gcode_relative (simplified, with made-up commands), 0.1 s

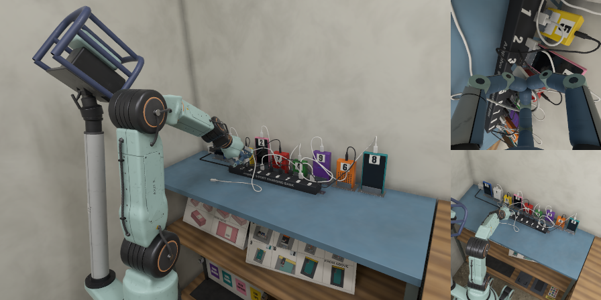R 512 77 104, 71 2 -70, 69 -17 70, 1, tips 0 -7 131, 9 4 133, -8 4 133. Base. Camera -294 -567 527, 69 64 -34, 65 -75 -11

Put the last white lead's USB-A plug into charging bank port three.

G91 G1 X11.0 Y-0.2 Z-4.8 A-2.4 B-0.2 C1.8 S0.0
